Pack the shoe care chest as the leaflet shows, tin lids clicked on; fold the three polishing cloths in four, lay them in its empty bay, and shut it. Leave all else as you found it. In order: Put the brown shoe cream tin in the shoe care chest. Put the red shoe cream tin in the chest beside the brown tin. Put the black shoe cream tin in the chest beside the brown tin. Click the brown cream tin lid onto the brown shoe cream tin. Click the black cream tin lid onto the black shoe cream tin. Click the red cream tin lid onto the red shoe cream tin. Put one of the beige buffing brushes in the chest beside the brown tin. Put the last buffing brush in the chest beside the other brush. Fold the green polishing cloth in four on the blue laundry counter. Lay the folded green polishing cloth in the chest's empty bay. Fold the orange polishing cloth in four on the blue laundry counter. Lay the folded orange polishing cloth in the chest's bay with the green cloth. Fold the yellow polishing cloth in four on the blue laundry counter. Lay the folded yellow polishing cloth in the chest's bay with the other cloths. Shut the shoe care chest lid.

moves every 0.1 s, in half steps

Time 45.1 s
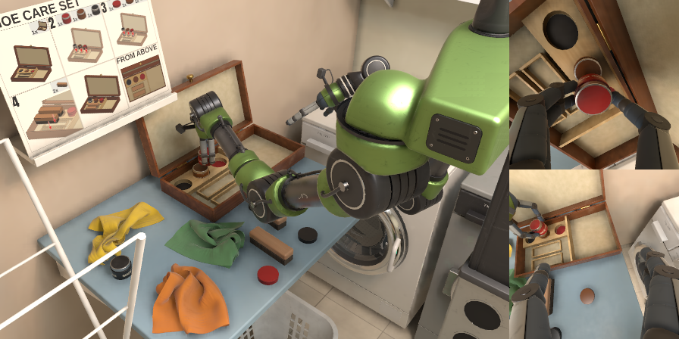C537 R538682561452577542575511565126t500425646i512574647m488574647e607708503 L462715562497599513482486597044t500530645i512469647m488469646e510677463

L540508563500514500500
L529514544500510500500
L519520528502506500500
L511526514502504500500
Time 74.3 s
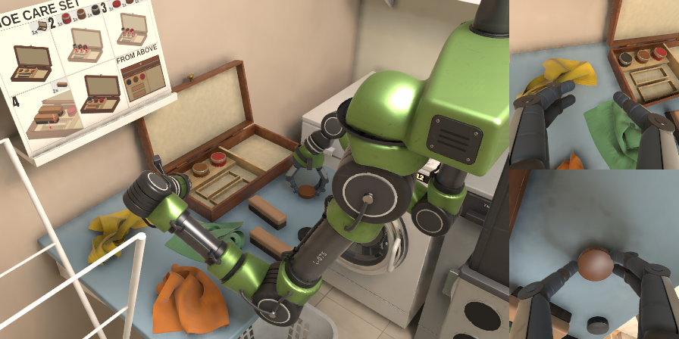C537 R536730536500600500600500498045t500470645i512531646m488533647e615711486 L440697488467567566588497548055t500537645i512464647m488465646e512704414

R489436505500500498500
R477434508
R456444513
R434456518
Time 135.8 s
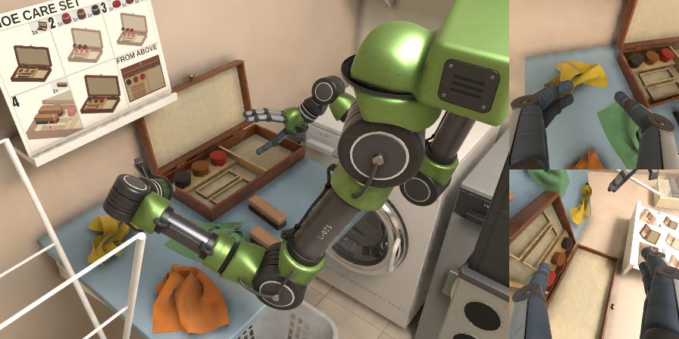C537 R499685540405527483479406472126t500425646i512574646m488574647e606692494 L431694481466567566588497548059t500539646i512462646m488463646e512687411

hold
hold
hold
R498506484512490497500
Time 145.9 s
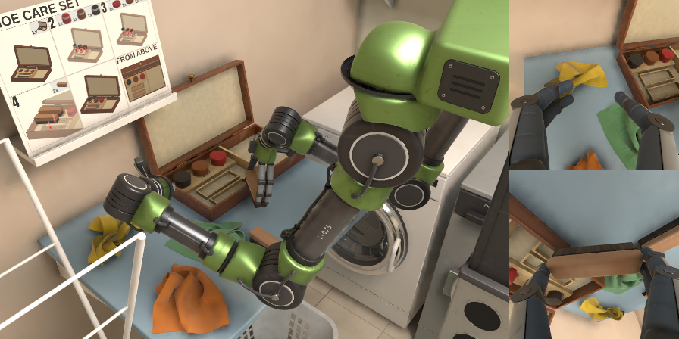C537 R498712520478597495520500402126t500427646i512573647m488573647e593690489 L431694482466567566588497548059t500539646i512462646m488463646e512687411

R475494524500546502500
R475494524500546500500
R470496528500546500500
R465498533500546500500
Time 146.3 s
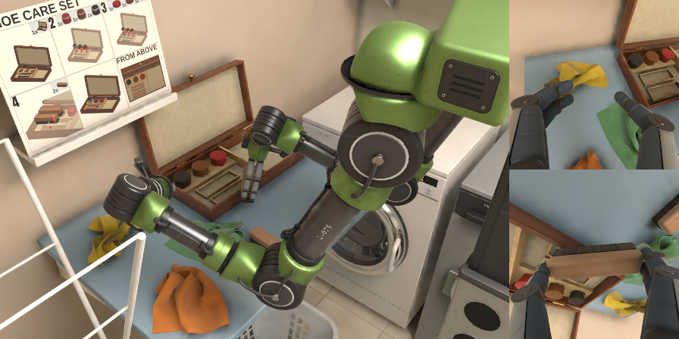C537 R494712524477597501494500400126t500427646i512573647m488573647e585687490 L431694482466567566588497548059t500539646i512462646m488463646e512687411

R458500539500544500500
R451500547500544500500
R448500549500546500500
R445500552500546500500
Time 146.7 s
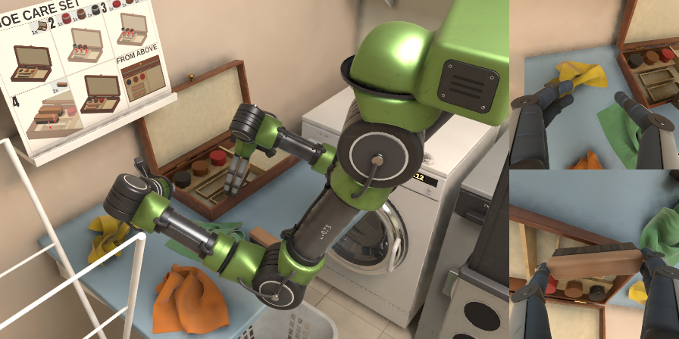C537 R485712531479597507468500405126t500427646i512573647m488573647e573681493 L431694482466567566588497548059t500539646i512462646m488463646e512687411

R447502552500544500500
R448502549500542500500
R451504547500540502500
R455506544502538501500
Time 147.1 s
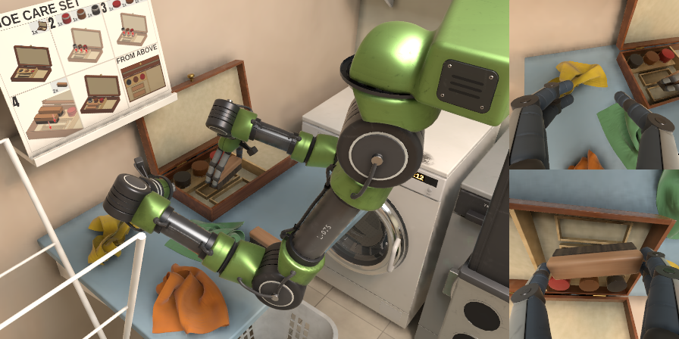C537 R476713540481598512445500416126t500427646i512573647m488573647e560672498 L431694482466567566588497548059t500539646i512462646m488463646e512687411

R465514535502530501500t500516504i500486504m500485504
R475520526500520500500
R487528515500510500500
R494528510
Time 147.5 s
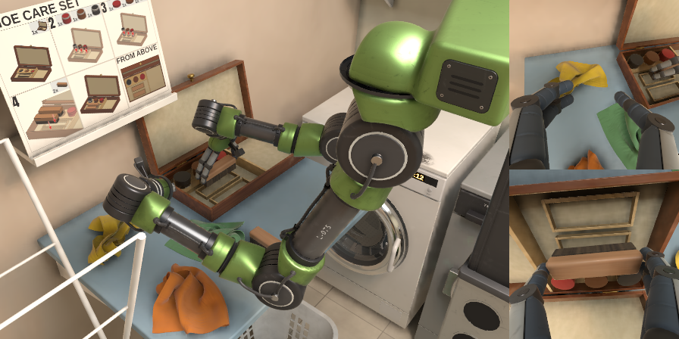C537 R470717545483597515434500425126t500426645i512572647m488572647e552664501 L431694482466567566588497548059t500539646i512462646m488463646e512687411

R499524504
R500516502
hold
hold
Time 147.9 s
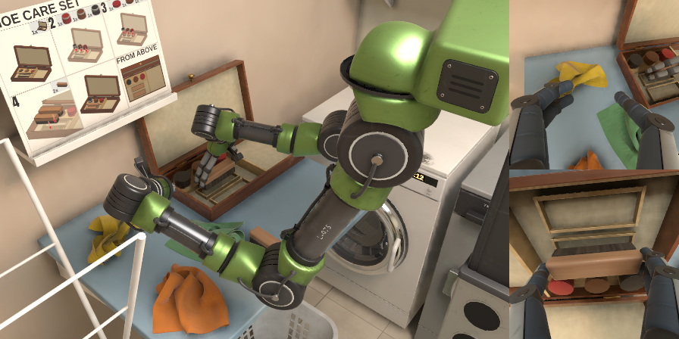C537 R470720545483597515434501425126t500426645i512572647m488572647e551663501 L431694482466567566588497548059t500539646i512462646m488463646e512687411

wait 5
R504496501
hold
hold
hold
hold
R504500499
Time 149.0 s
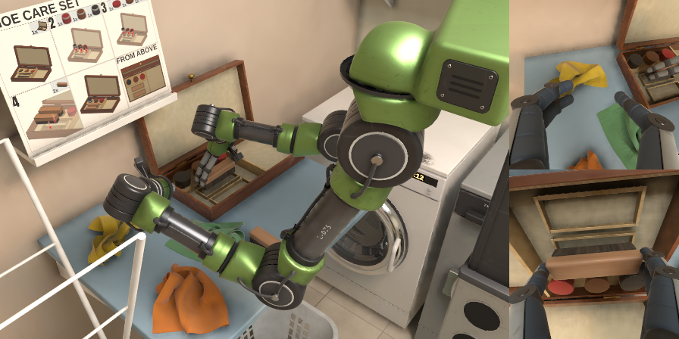C537 R470720546483597515434500425126t500426645i512572647m488572647e551663501 L431694482466567566588497548059t500539646i512462646m488463646e512687411

R506502499
R506504499
R508506498
R508508498
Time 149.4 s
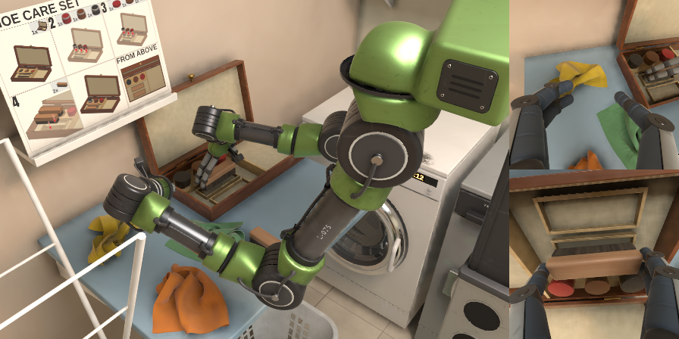C537 R470721545483597515434500425126t500426645i512572647m488572647e552663501 L431694482466567566588497548059t500539646i512462646m488463646e512687411

R508510498
R506510499
R504512499
R502512500
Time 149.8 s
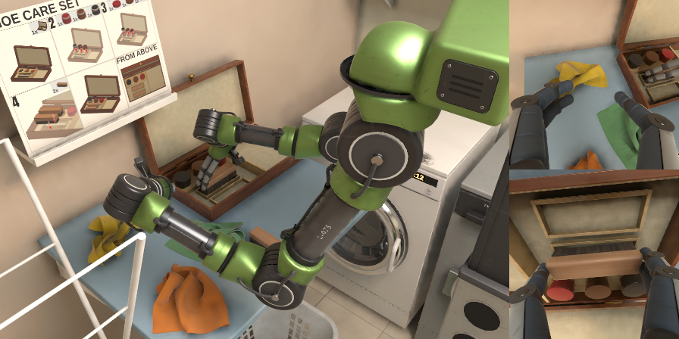C537 R471723545483597515434501425126t500426645i512572647m488572647e552664501 L431694482466567566588497548059t500539646i512462646m488463646e512687411

R502512500
R504510499
R504510499
R504510499
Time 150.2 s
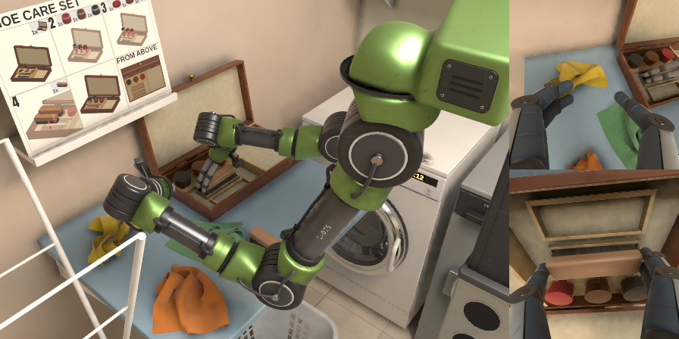C537 R471725545483597515434501425126t500426645i512572647m488572647e552664501 L431694482466567566588497548059t500539646i512462646m488463646e512687411

R504510499
R504510501
R504510501t500517505i500488504m500487504
R504496499
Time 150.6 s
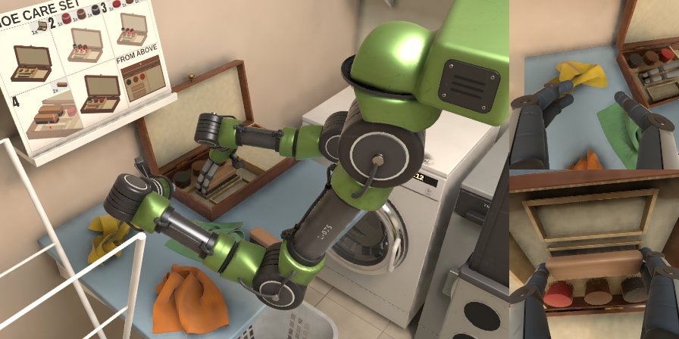C537 R471726545482597515434500425126t500426645i512572647m488572647e552664501 L431694482466567566588497548059t500539646i512462646m488463646e512687411

R504496499
hold
hold
hold
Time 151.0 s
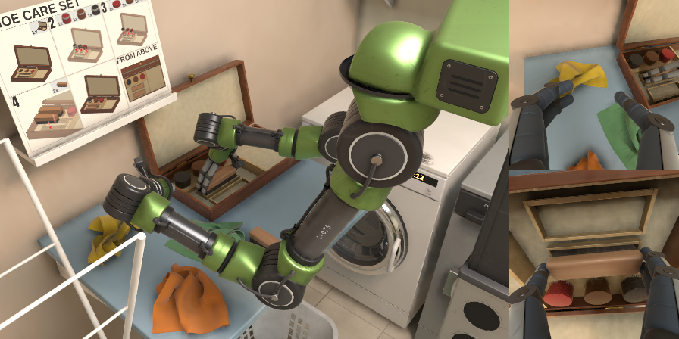C537 R471726545483597515434500425126t500426645i512573647m488572647e552664501 L431694482466567566588497548059t500539646i512462646m488463646e512687411

hold
Rt500508503i500494502m500493502
Rt500499500i500499500m500499500
Rt500499500i500501500m500501500
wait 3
R502496501
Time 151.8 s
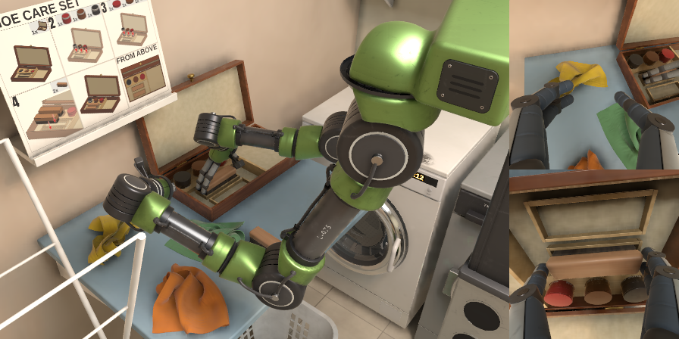C537 R471726545483597515434500425126t500424645i512575646m488574647e552664501 L431694482466567566588497548059t500539646i512462646m488463646e512687411

R502494501i500498501m500498501
R502488501
R504484499
R504482499t500502501i500498501
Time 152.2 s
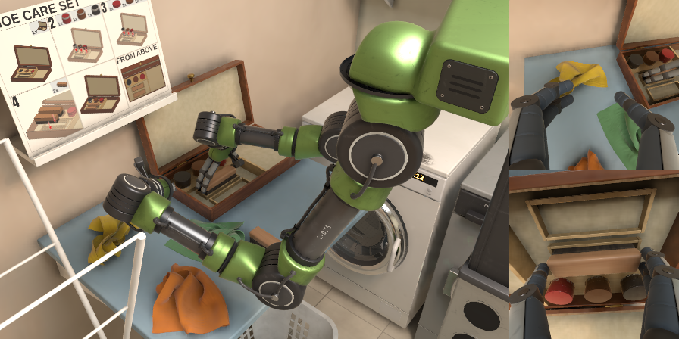C537 R471725545483597515434500425126t500424645i512574647m488573647e552664501 L431694482466567566588497548059t500539646i512462646m488463646e512687411

R504482499i500499500
R504482499t500500501m500501500
R502478500t500499500i500501500
R502472500
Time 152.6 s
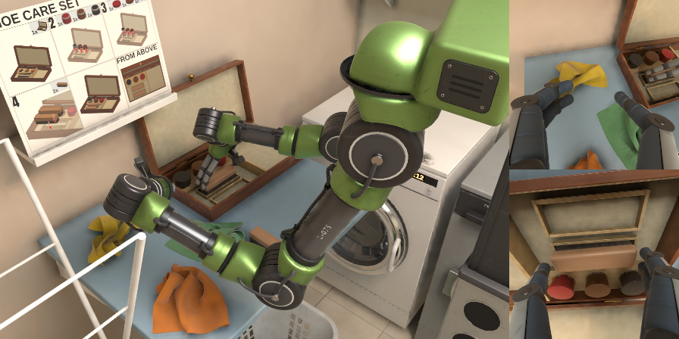C537 R471722545483597515434500425126t500425646i512573647m488573647e552664501 L431694482466567566588497548059t500539646i512462646m488463646e512687411

R502466501i500501500
R504466501
R504474501
R504484499
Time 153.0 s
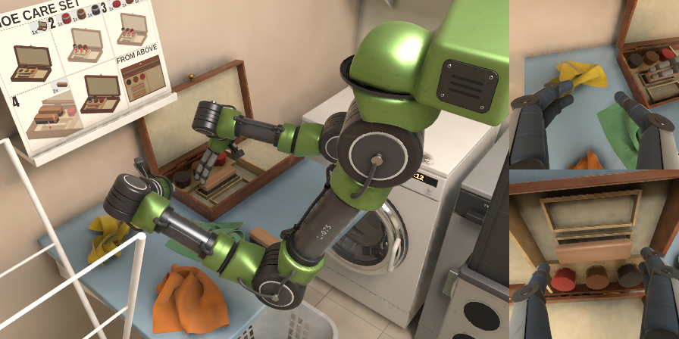C537 R471717545483597515434500425126t500425645i512574647m488574647e552664501 L431694482466567566588497548059t500539646i512462646m488463646e512687411

Rm500500499
hold
hold
R510492491
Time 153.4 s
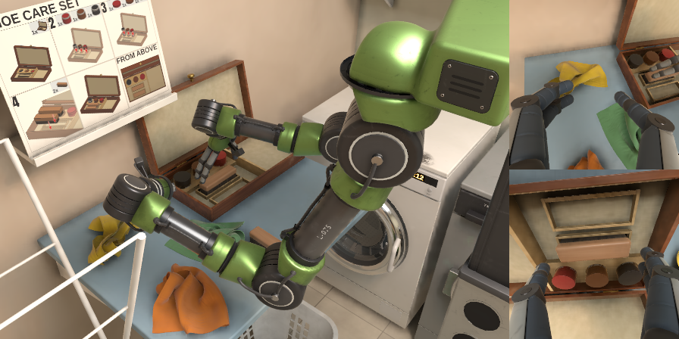C537 R471716545483597515434500425126t500425645i512574647m488573647e552664501 L431694482466567566588497548059t500539646i512462646m488463646e512687411

R517486484
R528478469500498500500
R533474457500492500500
R538476446498484500500
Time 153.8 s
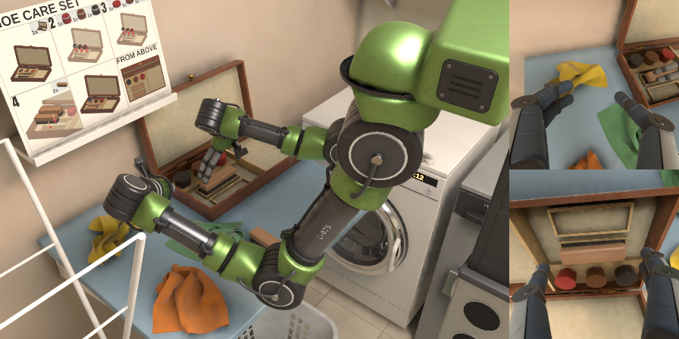C537 R473714542483597515434501425126t500425645i512574647m488574646e556668499 L431694482466567566588497548059t500539646i512462646m488463646e512687411

R539480441498474500500
R538486444500466500500
R535492447500462500500
R531496449500458500500
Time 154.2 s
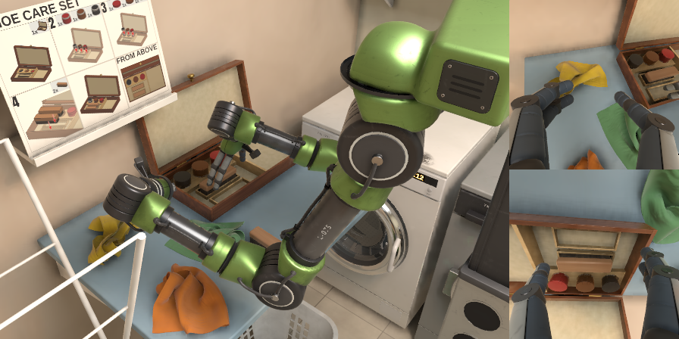C537 R480710531481597512448500414126t500425645i512574647m488574646e564676494 L431694482466567566588497548059t500539646i512462646m488463646e512687411

R531498447500456500500
R531500449500456500500
R529500450500458500500
R529500450500456500500
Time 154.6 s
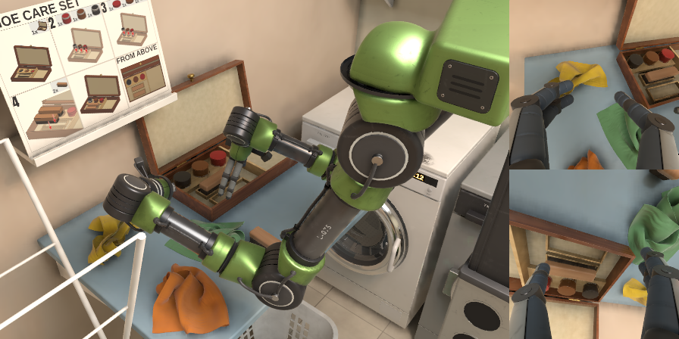C537 R484711523478597507471500404126t500425645i512574647m488574646e573682490 L431694482466567566588497548059t500539646i512462646m488463646e512687411

R529498450500456500500
R531498449500456500500
R529498450498456500500
R529500450498456500500
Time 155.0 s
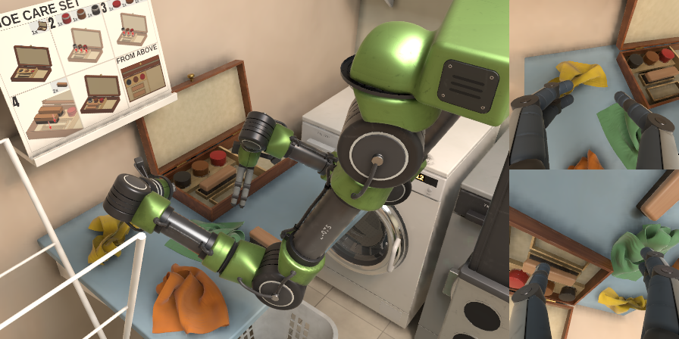C537 R489710514478597501497500400126t500425645i512574647m488574646e582686487 L431694482466567566588497548059t500539646i512462646m488463646e512687411

R529500450498456500500
R529498450500456500500
R529498450500458500500
R531498449500456500500
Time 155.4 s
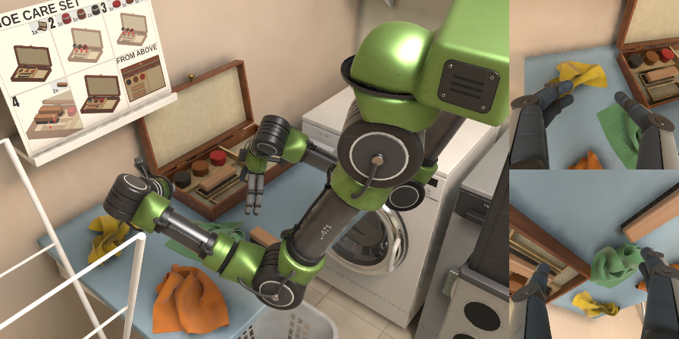C537 R493710505478597495522500402126t500425645i512574647m488574646e589689485 L431694482466567566588497548059t500539646i512462646m488463646e512687411

R531500449500456500500
R529500450498456500500
R530500452498456500500
R527498450498456500500
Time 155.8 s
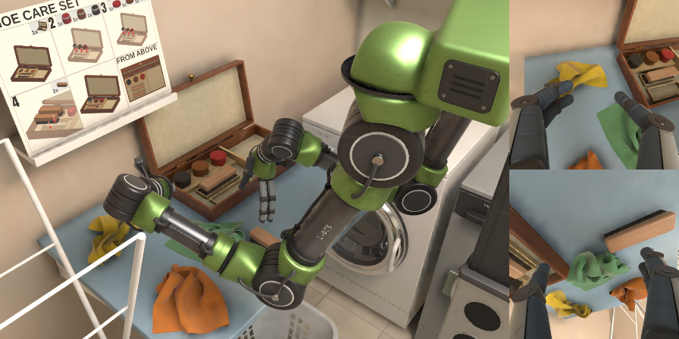C537 R498711497480597489546500411126t500425645i512574647m488574646e596691484 L431694482466567566588497548059t500539646i512462646m488463646e512687411

R529498448500456500500
R529502448500460500500
R529506450500464500500
R530514452498472500500
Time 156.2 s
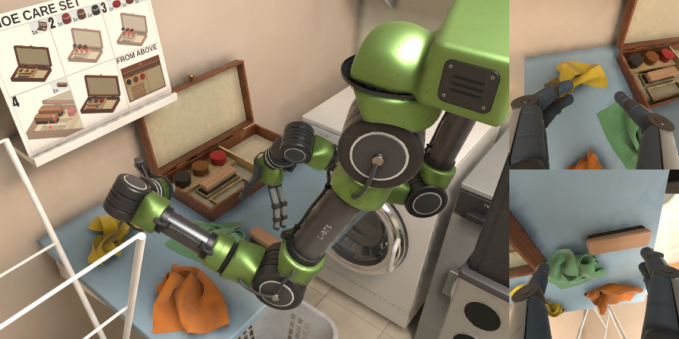C537 R502711488484598485566500425126t500425645i512574647m488574646e602692483 L431694482466567566588497548059t500539646i512462646m488463646e512687411

R530520454498478500500
R529526458
R524528463
R520524471500498500500
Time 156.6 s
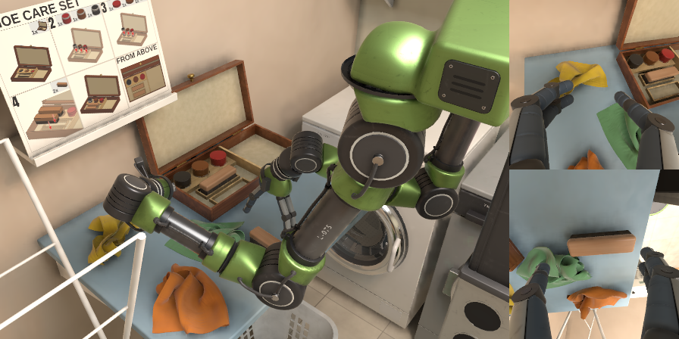C537 R507715481485597483573499431126t500425645i512574647m488574646e608693483 L431694482466567566588497548059t500539646i512462646m488463646e512687411

R514518480
hold
hold
hold
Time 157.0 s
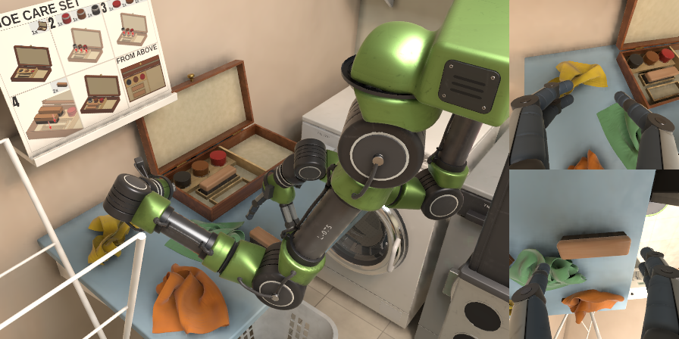C537 R508717479485597483573499432126t500425645i512574647m488574646e610693483 L431694482466567566588497548059t500539646i512462646m488463646e512687411

hold
R504502499
R504506499
R506510499
R506512499500502502500
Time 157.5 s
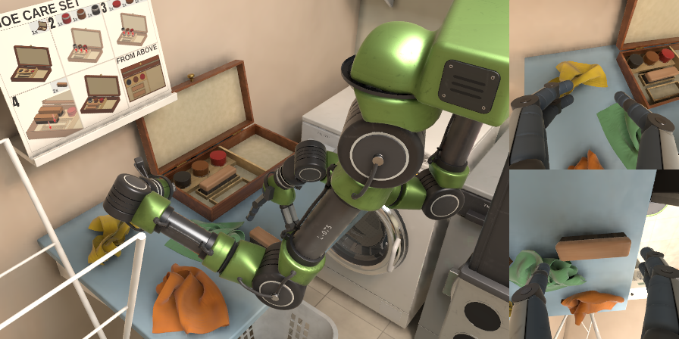C537 R509718478485597483573499432126t500425645i512574647m488574646e610693483 L431694482466567566588497548059t500539646i512462646m488463646e512687411

R506512501
R506514501
R506514501
R506514501
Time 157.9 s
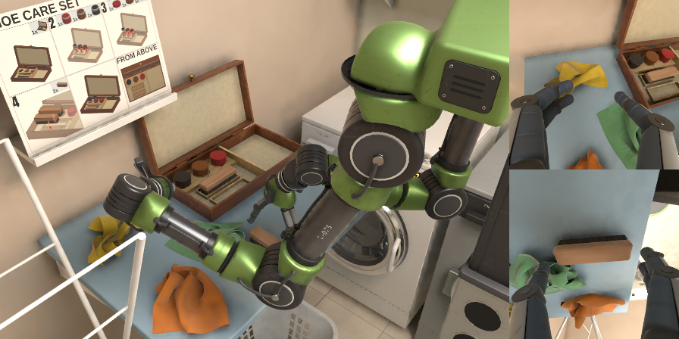C537 R509721478484597483572500431126t500425645i512574647m488574646e612694483 L431694482466567566588497548059t500539646i512462646m488463646e512687411

R504514499500502500500
R504514499
R504514499
R504514501
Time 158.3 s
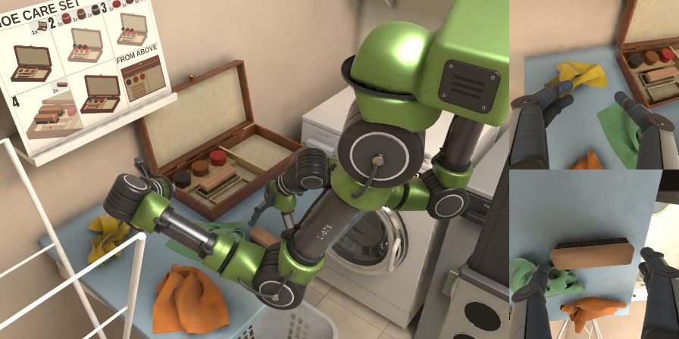C537 R509723478485597484572500430126t500425645i512574647m488574646e613694483 L431694482466567566588497548059t500539646i512462646m488463646e512687411

R504512501
R504512501
R502512500
R502512500
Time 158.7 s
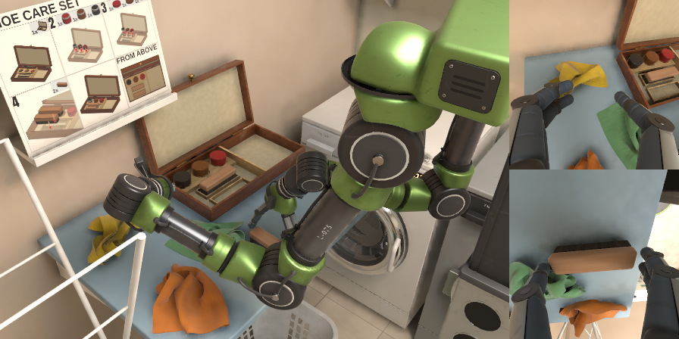C537 R510726479484597484572500430126t500424645i512574647m488574646e614694483 L431694482466567566588497548059t500539646i512462646m488463646e512687411

R502514500
R502512500
R502512500
R504508499t500501500
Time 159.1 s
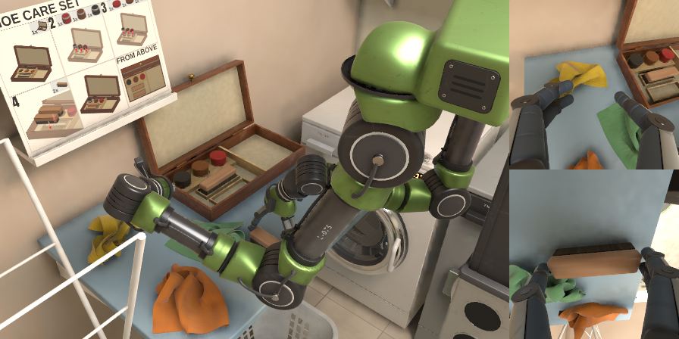C537 R509728478484597484572500430126t500424645i512575647m488574646e614694483 L431694482466567566588497548059t500539646i512462646m488463646e512687411

hold
Ri500499500
Rt500502501
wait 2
Rm500494500
hold
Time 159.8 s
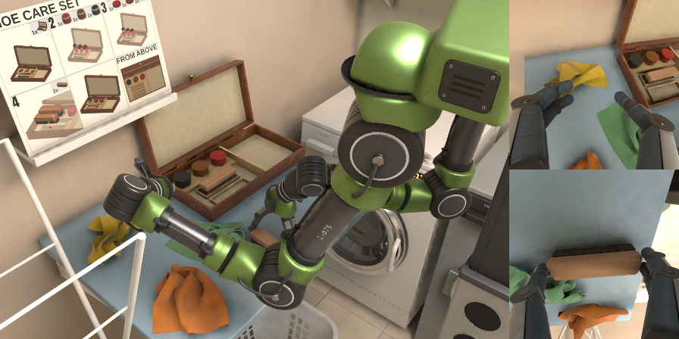C537 R510728478484597484572500430126t500424645i512574646m488572646e615694483 L431694482466567566588497548059t500539646i512462646m488463646e512687411

Rm500499500
Rt500509503i500494502m500496502
Rt500516505i500489504m500491504
Rt500519506i500486504m500486505
R502500500m500485504
Rt500518505i500486504m500485504
hold
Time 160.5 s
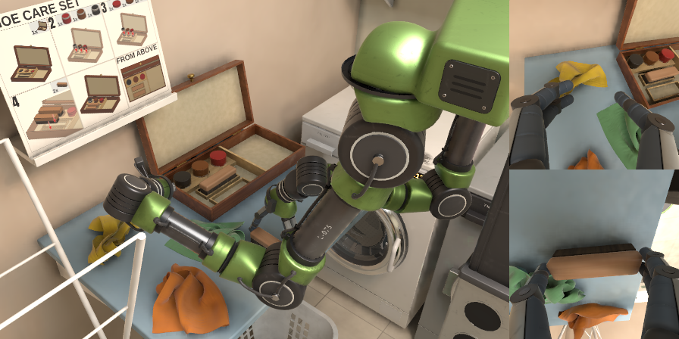C537 R510728478484597484572500430126t500426646i512572647m488571647e615694483 L431694482466567566588497548059t500539646i512462646m488463646e512687411

hold
R502492500
R502484500
R502466500
R500452502500502500500
